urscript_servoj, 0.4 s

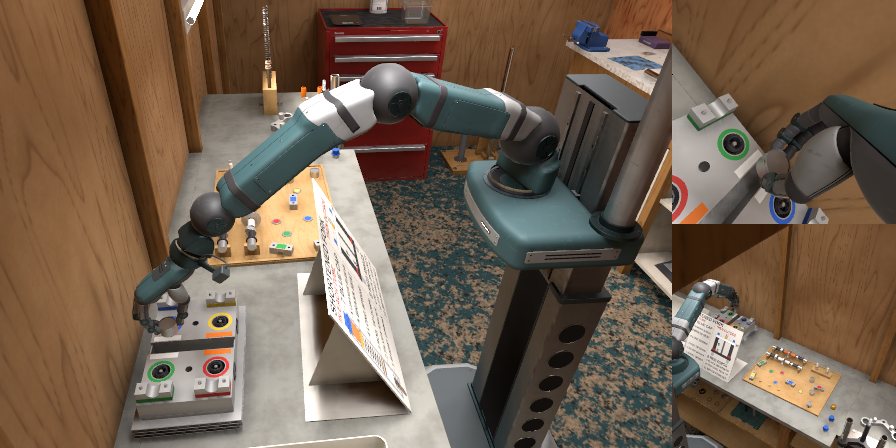R joints -15 63 63 18 0, 772 205 158, -1 -1 -100, 97 26 -1, 25, tips 14 26 124, 24 66 125, 6 67 125. Torso joints 759. Base. Camera 533 873 846, -8 -81 -58, -100 9 2
servoj([-0.2594, 1.0963, 1.0979, 0.3101, -0.0052])
rq_move(188)
set_thumb([0.014, 0.026, 0.124])
set_index([0.024, 0.066, 0.125])
set_middle([0.006, 0.067, 0.125])
set_torso([0.759])
set_base([0.000, 0.000, 0.0000])

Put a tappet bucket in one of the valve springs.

servoj([-0.3149, 1.2513, 0.8746, 0.3693, -0.0027])
rq_move(228)
set_thumb([0.016, 0.038, 0.121])
set_index([0.023, 0.059, 0.124])
set_middle([0.006, 0.061, 0.123])
set_base([0.000, 0.000, 0.0005])
